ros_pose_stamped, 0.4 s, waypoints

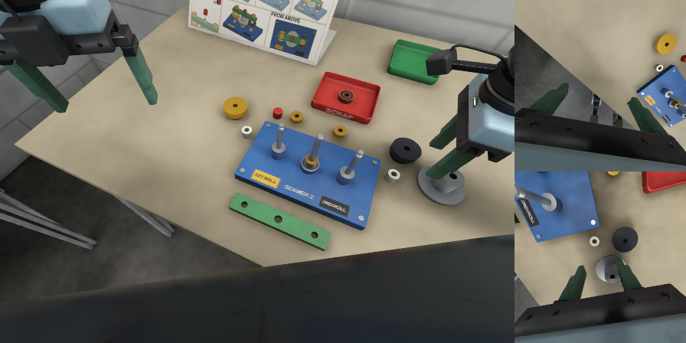R 374 -327 91, -1 0 -100, 85 -53 -1, 54. L 469 165 185, 0 0 -100, 0 -100 0, 110. Camera 202 -8 404, 50 -6 -86, -13 -99 0
right_pose: {position: {x: 0.3740, y: -0.3269, z: 0.0910}, orientation: {x: -0.875, y: -0.483, z: 0.002, w: 0.002}}
right_gripper: {position: 0.0537}
left_pose: {position: {x: 0.4687, y: 0.1645, z: 0.1851}, orientation: {x: 1.000, y: 0.000, z: 0.000, w: 0.000}}
left_gripper: {position: 0.1100}

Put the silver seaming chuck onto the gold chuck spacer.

right_pose: {position: {x: 0.3590, y: -0.3829, z: 0.0596}, orientation: {x: -0.876, y: -0.483, z: 0.003, w: 0.000}}
